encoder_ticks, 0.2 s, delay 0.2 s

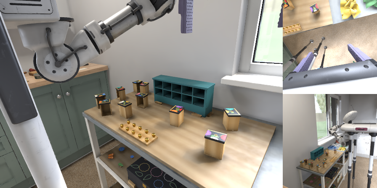R joints 18 113 63 103 60 108 49, 344 -403 432, 0 0 -100, 0 -100 0, 110. Torso joints 650. Base. Camera 99 -490 427, 63 69 -36, 71 -70 -8
2250,3332,2769,3217,2734,3282,2607,110,650,0,0,2048

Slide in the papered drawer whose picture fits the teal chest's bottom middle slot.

2198,3289,2749,3220,2688,3282,2599,76,650,0,0,2048
